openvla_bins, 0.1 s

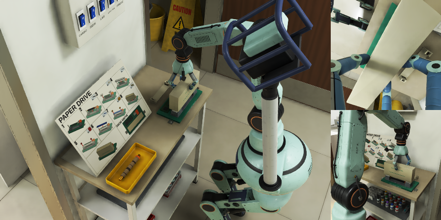R 79 -116 1695, 2 70 71, -87 -34 36, 55, tips 0 -41 142, 27 18 139, -27 18 139. Base. Camera 1272, 0 -69 -72

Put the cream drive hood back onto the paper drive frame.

128 133 134 128 128 128 72 128 128 128 128 128 128 128 128 128 128 128 128
